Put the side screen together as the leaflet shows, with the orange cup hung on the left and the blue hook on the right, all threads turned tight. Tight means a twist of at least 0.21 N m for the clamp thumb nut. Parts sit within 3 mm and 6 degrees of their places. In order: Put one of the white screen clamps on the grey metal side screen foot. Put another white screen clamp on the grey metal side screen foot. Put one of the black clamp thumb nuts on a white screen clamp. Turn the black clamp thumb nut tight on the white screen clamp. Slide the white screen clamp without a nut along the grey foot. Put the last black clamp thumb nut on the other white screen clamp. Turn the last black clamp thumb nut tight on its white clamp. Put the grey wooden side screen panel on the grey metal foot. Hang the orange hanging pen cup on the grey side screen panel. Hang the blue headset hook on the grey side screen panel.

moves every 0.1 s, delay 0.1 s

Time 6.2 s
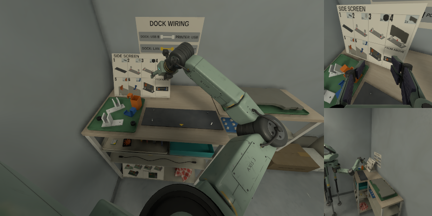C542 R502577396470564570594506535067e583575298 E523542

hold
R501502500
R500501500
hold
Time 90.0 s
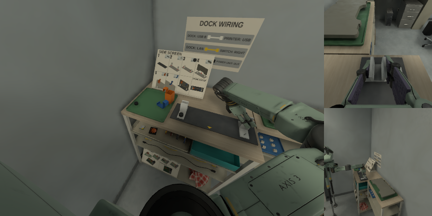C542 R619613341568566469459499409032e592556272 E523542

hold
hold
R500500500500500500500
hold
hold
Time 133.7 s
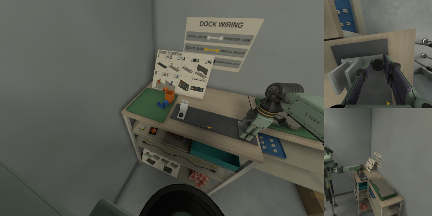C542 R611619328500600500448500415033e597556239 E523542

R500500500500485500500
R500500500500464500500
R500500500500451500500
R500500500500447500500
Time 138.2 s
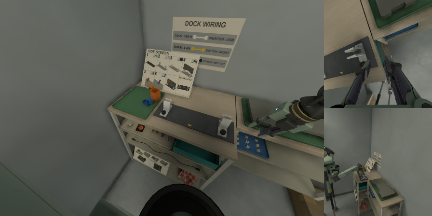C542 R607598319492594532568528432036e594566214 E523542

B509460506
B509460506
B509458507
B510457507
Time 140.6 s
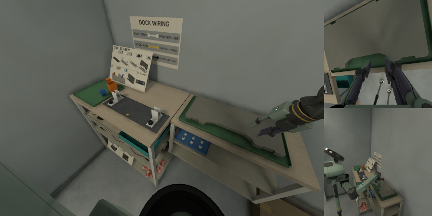C542 R607598319492594532568529432036e592566214 E523542

B508463506
B508465506
B508467505
B507469504
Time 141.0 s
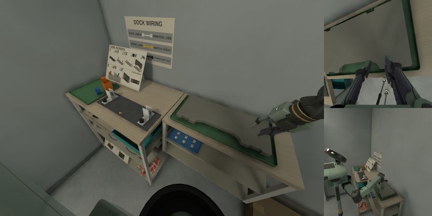C542 R607598319492594532568529432036e594565214 E523542

B506470504
B506473504
B506475504
B505477504
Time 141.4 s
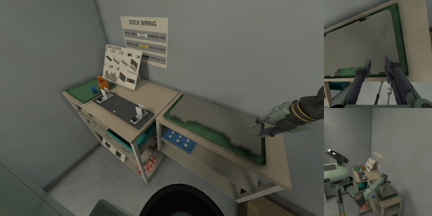C542 R607598319492594532568529432036e594566214 E523542

B504479503
B504481503
B504484502
B503486502
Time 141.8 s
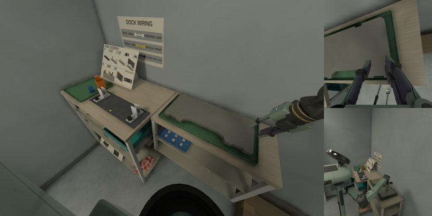C542 R607598319492594532568529432036e594566214 E523542

B502489502
B502491502
B501494501
hold
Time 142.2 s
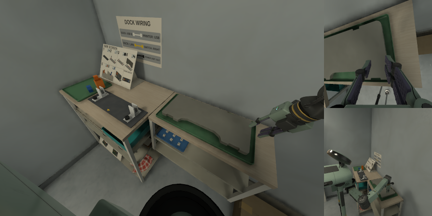C543 R607598319492594532568529432036e594565214 E523542

B500499500
hold
hold
hold
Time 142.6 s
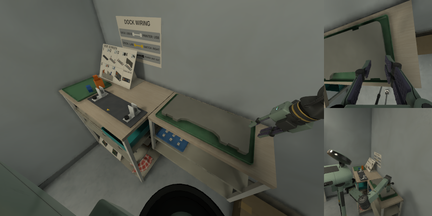C543 R607598319492594532568529432036e594565214 E523542

hold
R507502505505497504500
R514504510510494508500
R519506513513492511500
R520506514513491512500
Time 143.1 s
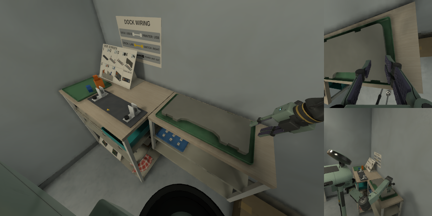C542 R611599321483590540569540439036e596574216 E523542

R520506514511491514500
R520506514508492515500
R520507514505492517500
R519507513503492517500
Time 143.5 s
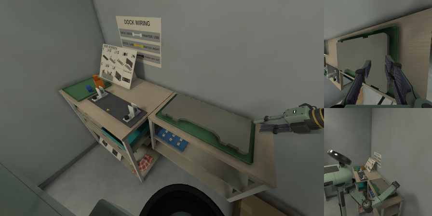C542 R620601327459578548565562455036e600584227 E523542

R518511512501493516500
R515516511500494514500
R509518507500496509500
R504516503500498503500
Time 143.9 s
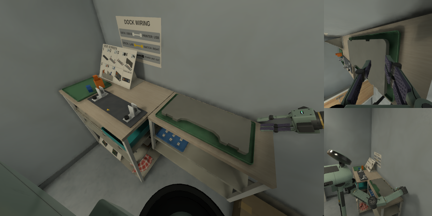C543 R627606332438565545553576463036e601587244 E523542

R501509500
hold
hold
hold
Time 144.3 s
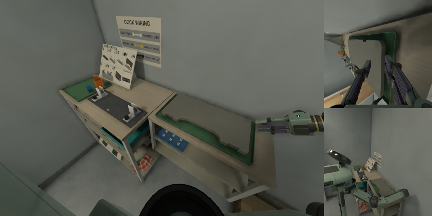C543 R627609332437564544553577464036e601588244 E523542

hold
R495508504
R491515508
R490517509500500501500
R493514507501500502500
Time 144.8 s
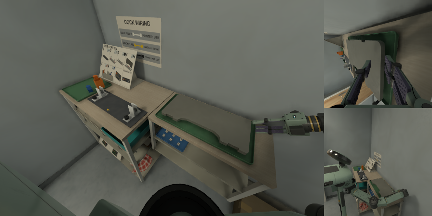C543 R625613334437564544553577464036e601591244 E523542

R495511504502500503500
R496509502503500504500
R497506502505500507500
R497504503507500510500
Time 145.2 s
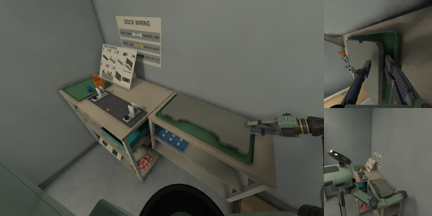C543 R623618336434560546549580466036e600596244 E523542

R496502503508500513500
R496501503509500515500
R498499501510500515500
R499497501511500516500
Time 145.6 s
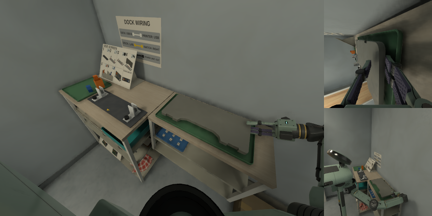C542 R622617337425540552533592477035e599603247 E523542

R499494500511500516500
R499491500510500515500
R499488500508499512500
R500486501506500508500
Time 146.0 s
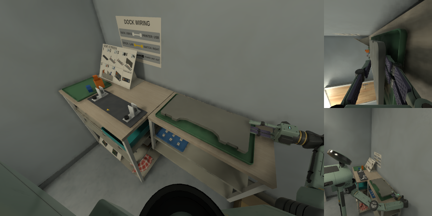C543 R622615336419516556513599491037e597608250 E523542

R500491500503500504500
hold
hold
R500499500500500501470
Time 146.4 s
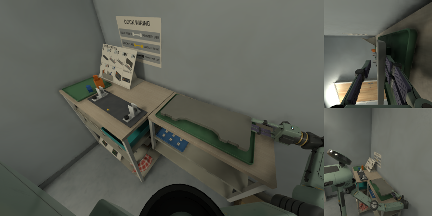C543 R622612336418510557508599494037e597609251 E523542

hold
hold
hold
hold
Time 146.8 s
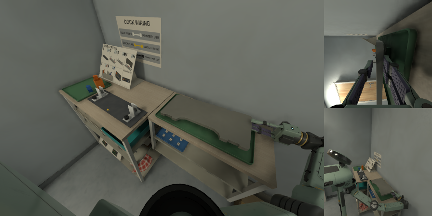C543 R622612337418510557508600494018e597609251 E523542

R500499500500500500500
hold
hold
hold
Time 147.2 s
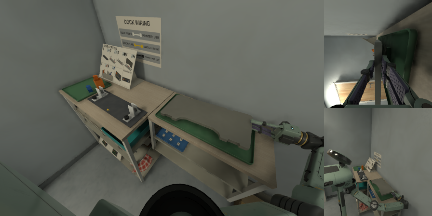C543 R622612337418510557508600495018e597609251 E523542

hold
hold
hold
R500498500
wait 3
R499490498506500497500
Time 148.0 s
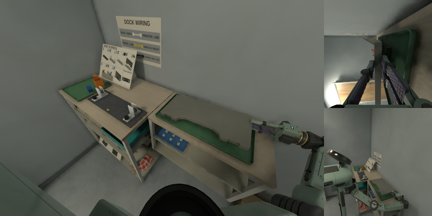C543 R622612337418510557508599494018e597608251 E523542

R498482497511499493500
R497477496515498490500
R497477495517498490500
R496477493517498490500
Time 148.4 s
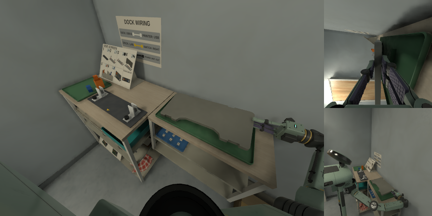C543 R621605336418511557519598509018e598608248 E523542

R494477492517498490500
R493476490517498490500
R492477489517498490500
R491478487517498490500
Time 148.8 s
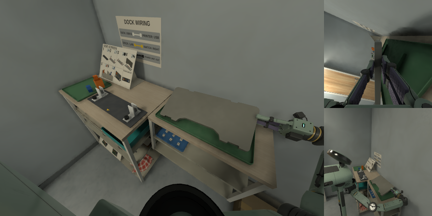C543 R618596333418509557532589531018e597609243 E523542

R490478486517498490500
R489479484517498490500
R489481483517498490500
R488483482517498490500
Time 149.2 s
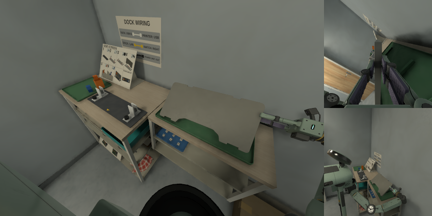C543 R613588327419508558544574551018e596613237 E523542

R488485481517498490500
R488487480516498491500
R487489479516498491500
R487492478516498491500
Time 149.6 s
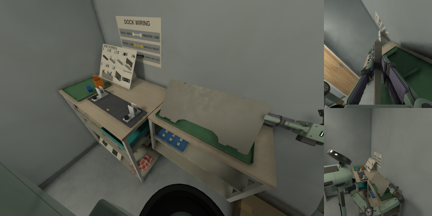C543 R608582319419507558552553567018e593618232 E523542

R487494477517498491500
R487496477516498491500e490515487
R487498476516498491500
R487500476516498492500
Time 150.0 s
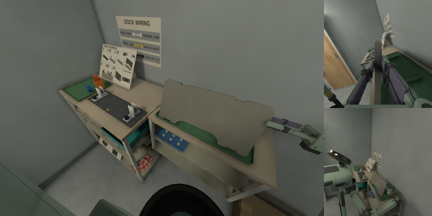C543 R602580308418504558557525579018e589625227 E523542

R488502477515499492500
R489503480513499493500
R492504483511499495500
R495505488507499497500
